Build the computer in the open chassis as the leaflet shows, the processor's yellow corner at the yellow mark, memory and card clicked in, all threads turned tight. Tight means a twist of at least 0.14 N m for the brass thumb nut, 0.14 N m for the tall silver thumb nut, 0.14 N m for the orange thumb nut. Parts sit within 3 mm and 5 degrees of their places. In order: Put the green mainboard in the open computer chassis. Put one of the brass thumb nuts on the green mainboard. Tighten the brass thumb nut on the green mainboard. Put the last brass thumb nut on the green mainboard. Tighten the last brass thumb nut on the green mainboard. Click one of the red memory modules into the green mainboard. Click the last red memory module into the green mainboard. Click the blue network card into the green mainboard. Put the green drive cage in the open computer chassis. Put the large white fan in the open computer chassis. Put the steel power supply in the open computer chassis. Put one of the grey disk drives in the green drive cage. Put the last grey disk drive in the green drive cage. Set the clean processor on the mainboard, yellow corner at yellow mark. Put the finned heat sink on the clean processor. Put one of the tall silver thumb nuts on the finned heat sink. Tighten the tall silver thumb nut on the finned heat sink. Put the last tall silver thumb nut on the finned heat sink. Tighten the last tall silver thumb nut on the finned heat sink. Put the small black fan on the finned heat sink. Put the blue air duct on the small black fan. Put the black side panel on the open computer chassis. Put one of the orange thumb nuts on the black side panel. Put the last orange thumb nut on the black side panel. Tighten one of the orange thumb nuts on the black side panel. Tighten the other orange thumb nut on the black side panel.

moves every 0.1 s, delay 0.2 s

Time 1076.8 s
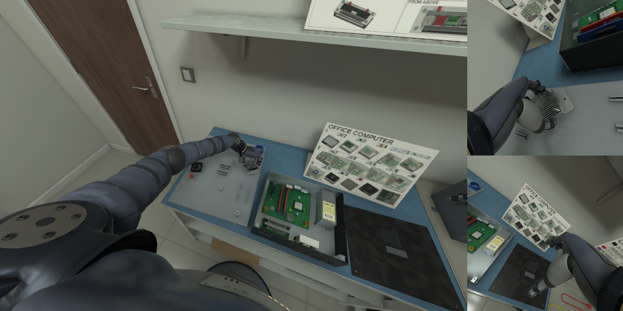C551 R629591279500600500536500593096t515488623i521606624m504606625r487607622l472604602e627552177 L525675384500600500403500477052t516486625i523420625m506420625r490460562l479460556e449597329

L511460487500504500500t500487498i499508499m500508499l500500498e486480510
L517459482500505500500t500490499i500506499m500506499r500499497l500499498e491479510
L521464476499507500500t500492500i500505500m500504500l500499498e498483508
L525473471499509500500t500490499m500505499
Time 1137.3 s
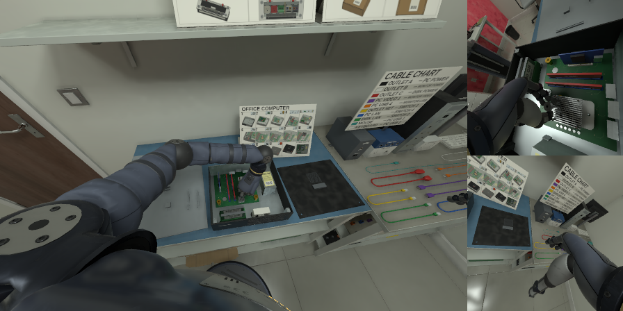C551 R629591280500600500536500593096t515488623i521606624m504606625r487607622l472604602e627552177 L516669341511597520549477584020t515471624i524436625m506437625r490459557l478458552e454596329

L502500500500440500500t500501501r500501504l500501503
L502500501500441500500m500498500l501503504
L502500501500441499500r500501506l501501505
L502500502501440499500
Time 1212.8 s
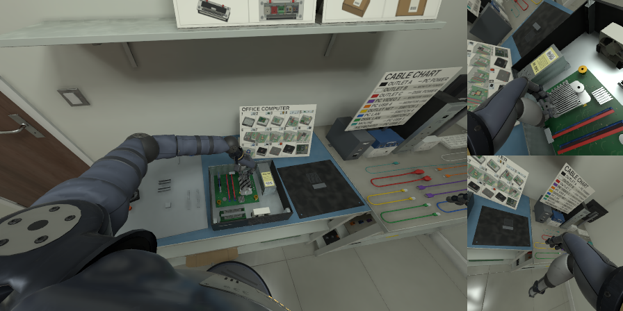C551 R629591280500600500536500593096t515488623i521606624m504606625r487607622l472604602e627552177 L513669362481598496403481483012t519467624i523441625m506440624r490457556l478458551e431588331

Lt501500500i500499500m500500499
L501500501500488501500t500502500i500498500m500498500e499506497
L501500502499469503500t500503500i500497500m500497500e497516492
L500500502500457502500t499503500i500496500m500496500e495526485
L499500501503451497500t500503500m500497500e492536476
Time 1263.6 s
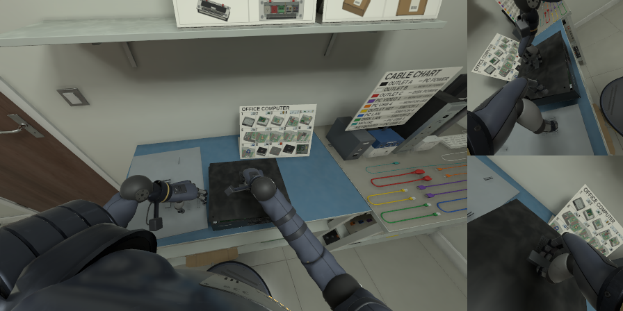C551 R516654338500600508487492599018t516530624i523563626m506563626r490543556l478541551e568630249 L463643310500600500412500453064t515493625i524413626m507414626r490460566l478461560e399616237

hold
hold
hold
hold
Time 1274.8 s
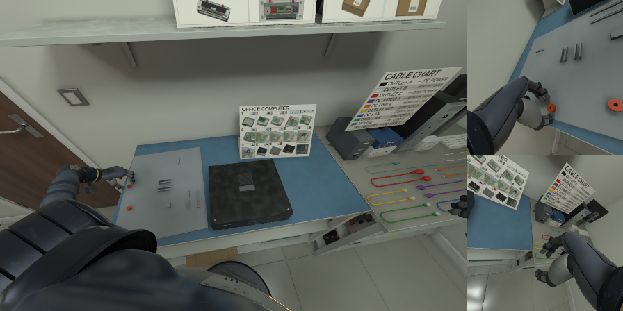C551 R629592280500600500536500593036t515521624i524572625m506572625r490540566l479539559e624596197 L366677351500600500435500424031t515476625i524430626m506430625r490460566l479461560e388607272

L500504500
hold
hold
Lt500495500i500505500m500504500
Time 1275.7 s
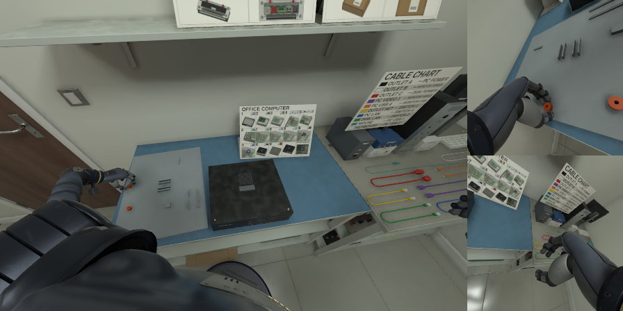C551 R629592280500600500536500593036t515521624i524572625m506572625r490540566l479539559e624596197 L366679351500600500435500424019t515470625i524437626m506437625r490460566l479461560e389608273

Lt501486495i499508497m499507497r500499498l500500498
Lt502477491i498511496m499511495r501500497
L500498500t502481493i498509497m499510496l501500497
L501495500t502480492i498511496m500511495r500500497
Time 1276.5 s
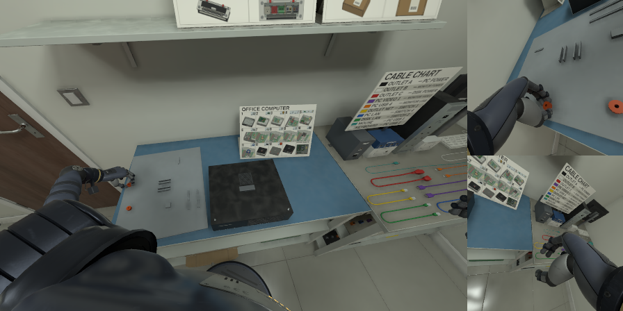C551 R629592280500600500536500593036t515521624i524572625m506572625r490540566l479539559e624596197 L368675352500600500435500424010t515466623i524441625m506440625r490460561l479460555e388608271

R501501500 L541485512500502500500t502490497m500506497l500499498
L547487513500502500500t501491497i499505498m500505498r500499498l500499498
L550489512500502500500i499504498l500499498
L551489511500502499500t501490497
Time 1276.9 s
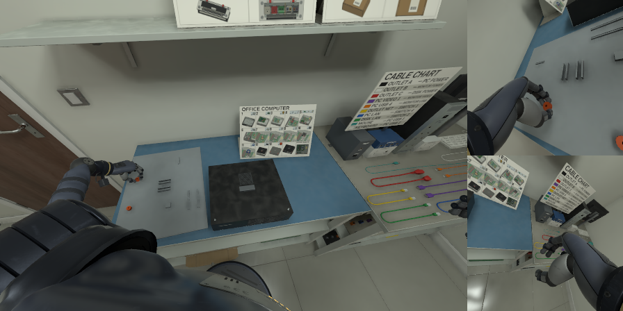C551 R629592280500600500536500593036t515521624i524572625m506572625r490540566l479539559e624596197 L385669357499600500433500426012t515467624i523441625m506440625r490460558l479459553e389609267

L551489509500502499500t501488497i499505499m499506498r499499499l500499499
L551489508t501486496i499507498m499507497
L552489506500502499500t502485496r499499499
L552489505t502487496r500499499
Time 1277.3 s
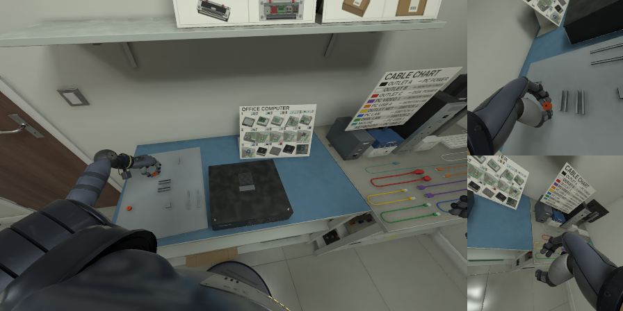C551 R629592280500600500536500593036t515521624i524572625m506572625r490540566l479539559e624596197 L407664361500600500431500428012t515466624i524441625m506440625r490459557l478458551e392612268

L552489503500502500500t502489496i499506498r500498499
L552489501501502500500t501491497m500506497
L552489499501502500500t501492497i499505498m500505498
L552489498500502499500
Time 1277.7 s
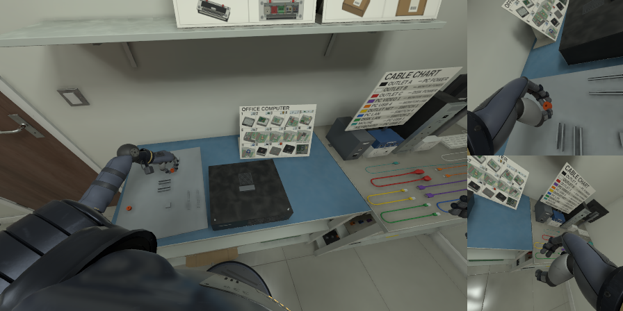C551 R629592280500600500536500593036t515521624i524572625m506572625r490540566l479539559e624596197 L430659363500600500429500430011t515467624i524441625m506440625r490457556l478458551e395615271

L552489497500502499500t501490497
L552489495500502500500t501487496i499505498m500506497e519512511
L552490493500502500500t502485496i498507498m500507497e522514511
L551491491500502499500
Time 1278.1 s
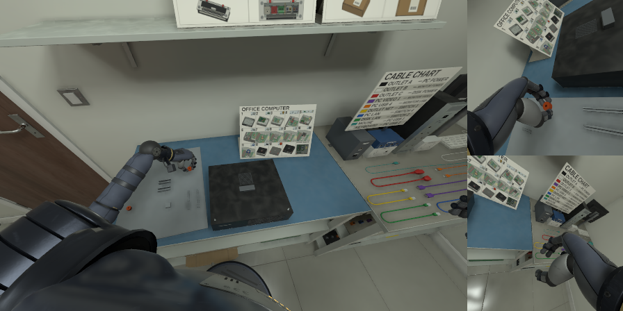C551 R629592280500600500536500593036t515521624i524572625m506572625r490540566l479539559e624596197 L453655362500600501427500432012t515467624i524441625m506440625r490457556l478458551e402619276

L551492490500502499500t502485495
L551494489t501487495
L551495487500502500500t501489497i499507498m500506498
L551496485500502500500t501490497i499506498
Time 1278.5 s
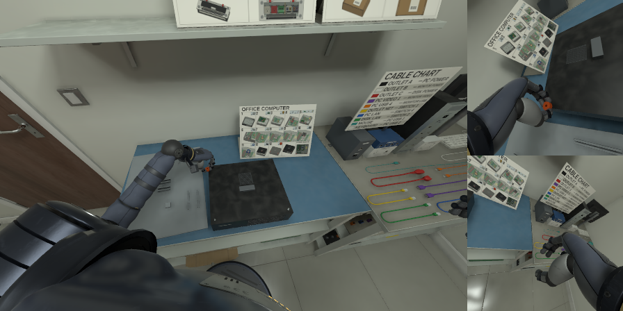C551 R629592280500600500536500593036t515521624i524572625m506572625r490540566l479539559e624596197 L475651358500600500425500434011t515466624i523440625m506440625r490457556l478458551e412624280

L551496484500502500500t501490497m500505498e533512506
L550496483500502499500t501491497i499505498e535512504
L549496481500502499500t501492498i499504499e534510503
L549497479500502500500m501504498e534508502
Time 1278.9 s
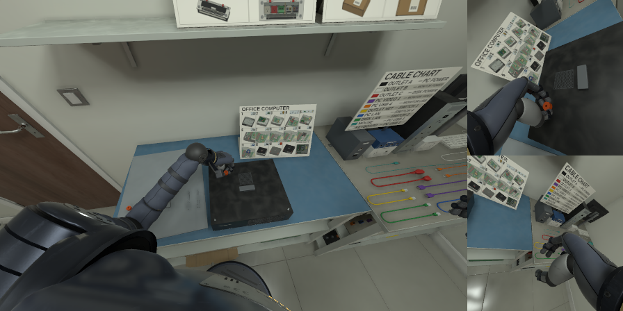C551 R629592280500600500536500593036t515521624i524572625m506572625r490540566l479539559e624596197 L497650351500600500423501436012t515467624i523441625m506440625r490457556l478458551e426629283

L548497478500502500500e535507501
L547498477500502500500m500504498
L547500475500502500500e528502503
L547501474500502500500t501492498e518497513
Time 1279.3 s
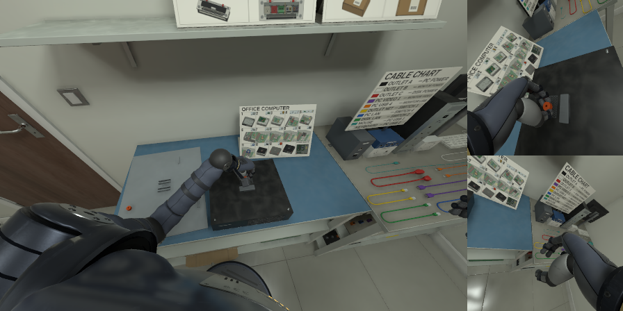C551 R629592280500600500536500593036t515521624i524572625m506572625r490540566l479539559e624596197 L518648341500600500421500438012t515467624i523441625m506440625r490457556l478458551e441633284

L545503473500503499500t501493498i500503499m500504499e512493520
L543505472t501492498e512491522
L542506470500502499500t501491497i499504498m500504498e516490522
L541507469500502500500t501490497i499505498m500505498e522493515
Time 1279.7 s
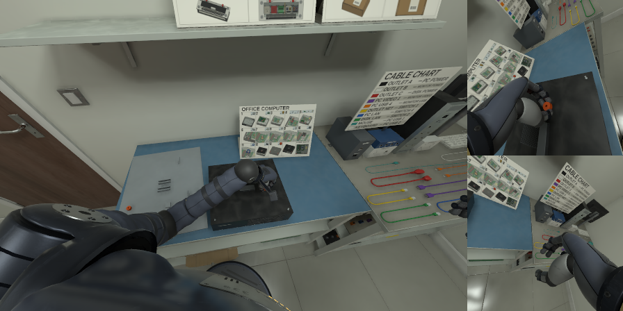C551 R629592280500600500536500593036t515521624i524572625m506572625r490540566l479539559e624596197 L538650330500600500419500441012t515467624i524441625m506440625r490457556l478458551e448630291

L536508472500502500500e525498502
L529508476500502499500t501490497m500506498
L520506483
L512505489t501491498m500505498
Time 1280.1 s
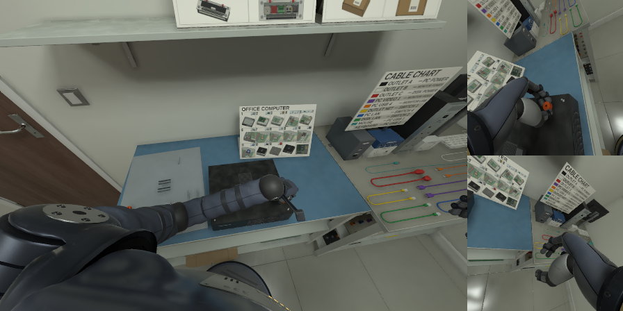C551 R629592280500600500536500593036t515521624i524572625m506572625r490540566l479539559e624596197 L554653318500600501418501443012t515467624i524441625m506440625r490457556l478458551e457629294

L505503495
hold
Lt501492498i499504499
Lt501493498i499503499m500504498
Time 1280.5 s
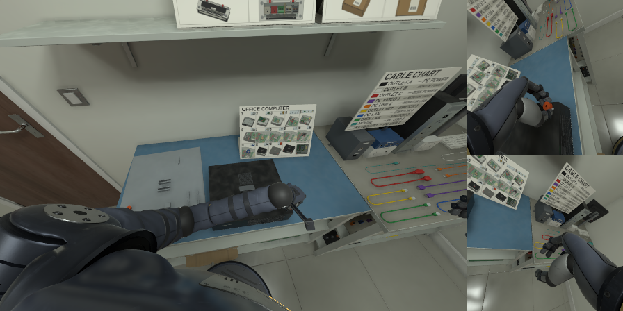C551 R629592280500600500536500593036t515521624i524572625m506572625r490540566l479539559e624596197 L557655315501600501418501443012t515467624i524441625m506440625r490457556l478458551e460630292

Lt501494498m500503498
Lt501495498i499502499
Lm500503499r500500501
Lt501492498i499504499m500504499
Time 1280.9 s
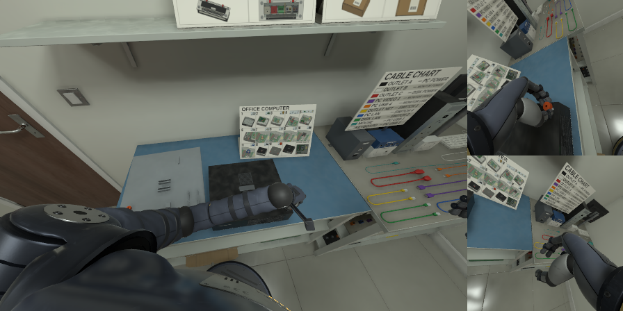C551 R629592280500600500536500593036t515521624i524572625m506572625r490540566l479539559e624596197 L557655315501600501418501443013t515468624i524441625m506440624r490457556l478458551e460630292

Lt501487496i499506498m500506497
Lt502484495i499508498m500508497
Lt502486496r500500499
L500501500499500500500
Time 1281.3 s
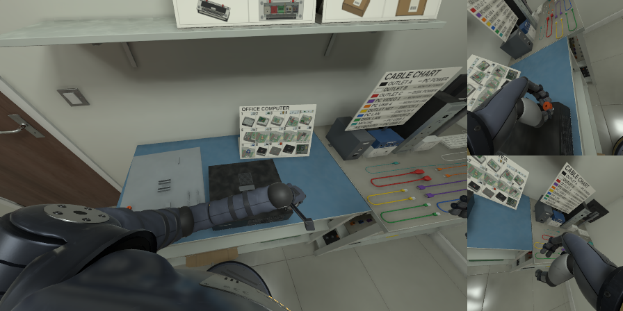C551 R629592280500600500536500593036t515521624i524572625m506572625r490540566l479539559e624596197 L557655315501600501418501443011t515467624i524441625m506440624r490457557l478458551e460630292

L499502500t501488496i498506498m499507497
L499503500498500500500t501490497i498505498m499505498
L499505500t501492498i499504499
L499506500t501493498m500504498
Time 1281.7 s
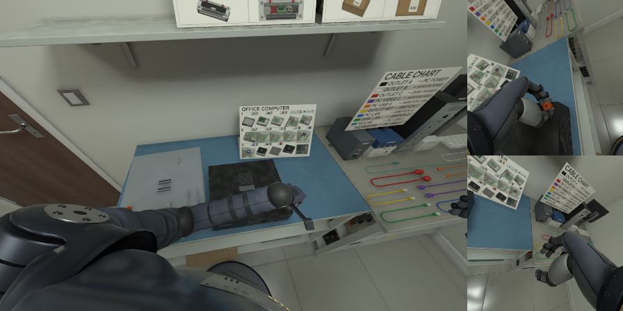C551 R629592280500600500536500593036t515521624i524572625m506572625r490540566l479539559e624596197 L557655315501600499418500443011t515467624i523441625m506440625r490457556l478458551e460630292

L499505500
L500504500t501494498i499504498
L500503500i499503499m500503499
Lm500502500
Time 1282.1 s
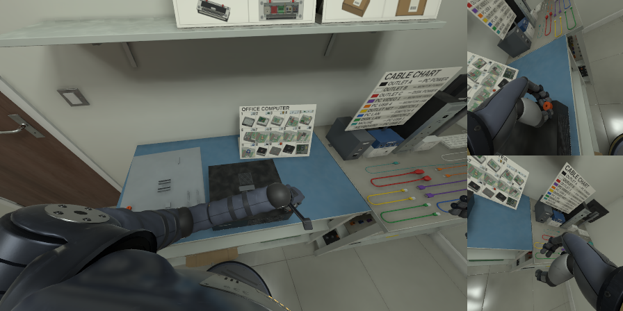C551 R629592280500600500536500593036t515521624i524572625m506572625r490540566l479539559e624596197 L557658315501600498417500444012t516468624i524441625m506441624r490457556l478458551e459630291

Lt501490498i499504499m500503499
Lt501485495i499507497m500506497
Lt501484495i498508497m500507497
Lt501485495m500506497
Lt501486496i498507498m500505498
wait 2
L499501500500513500500t501481493i498510496m500508497
L499501500500526500500
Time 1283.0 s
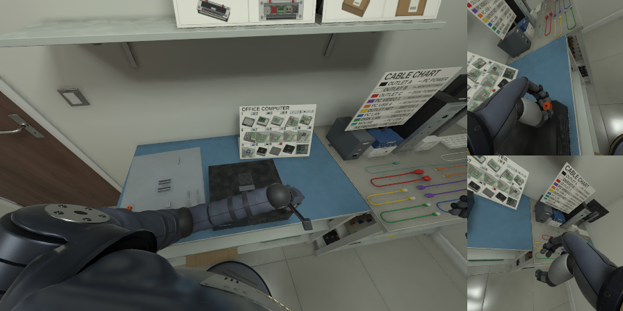C551 R629592280500600500536500593036t515521624i524572625m506572625r490540566l479539559e624596197 L557658315501600498418500443011t516467624i523441625m506441624r490457556l478458551e459630291

L499502501500536500500t501482494
L499501501499542500500i499509497
L499501501499545500500
L500501501499543500500
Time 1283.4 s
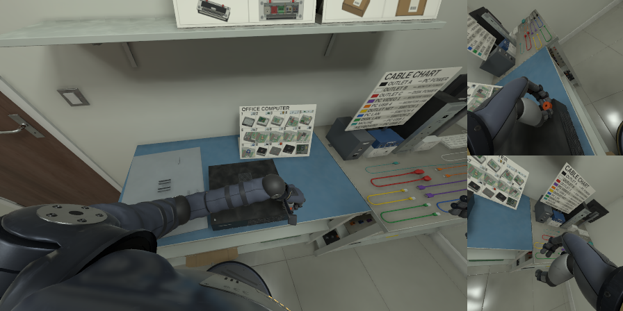C551 R629592280500600500536500593036t515521624i524572625m506572625r490540566l479539559e624596197 L557658315500600498401500489010t515466624i523441625m506441624r490457556l478458551e456624303

L500501501499527500500t501484494m500507497
Lt501485495
Lt500486495i498508497m500506497
hold
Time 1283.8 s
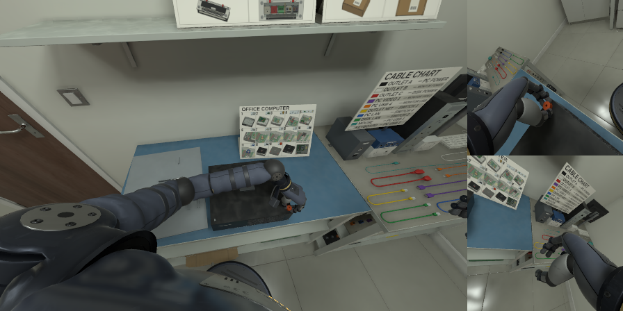C551 R629592280500600500536500593036t515521624i524572625m506572625r490540566l479539559e624596197 L557658315499600498404500529010t516466624i524441625m506441624r490457556l478458551e458617312

Lt500490497i498506498m500505498
Lt500496499i500502499m500502499
Lt500501500i500499500m500499500
Lt500502500i500498500m500498500
L499500500t500503500i500497500m500497500
L499498500t500504500i500496500m500496500
